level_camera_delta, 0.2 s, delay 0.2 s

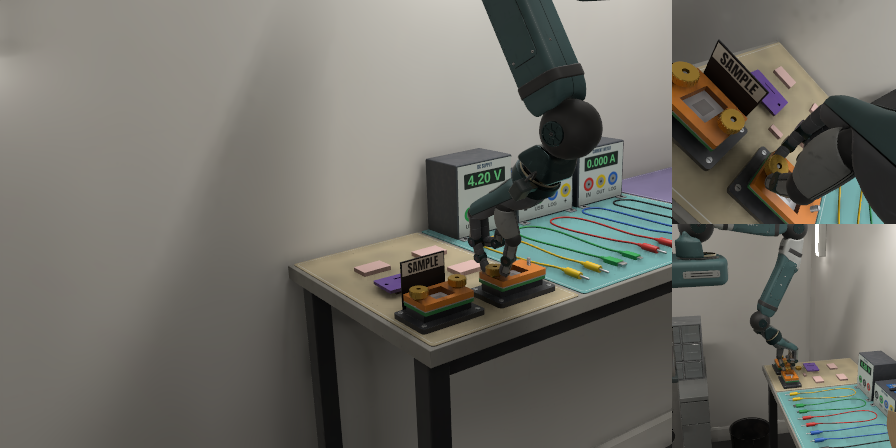R 200 378 994, -1 100 0, -59 -1 81, 8, tips 11 31 124, 16 63 125, 7 44 70. Camera 430, -2 29 96, 100 8 0

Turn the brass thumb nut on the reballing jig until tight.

R502500501490528516492t510539481i507463480m500500495
